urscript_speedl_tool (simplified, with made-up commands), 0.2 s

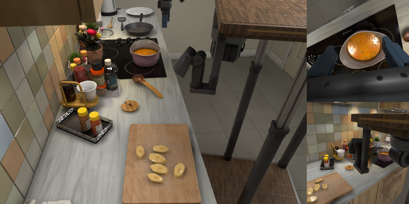R 72 439 1303, 0 100 0, -17 0 -98, 94. Camera 1604, 0 62 79, 100 0 0

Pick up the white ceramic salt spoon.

speedl(in_tool([-0.028, 0.050, 0.004, 0.04, 0.00, -0.17]), a=5)
rq_move(19)
